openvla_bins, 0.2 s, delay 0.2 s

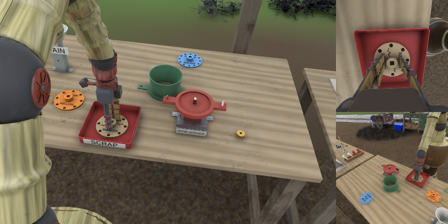R -210 31 1077, -4 72 70, -12 69 -72, 48. Camera 829, 5 -71 -71

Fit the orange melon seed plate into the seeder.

127 115 118 129 128 128 99
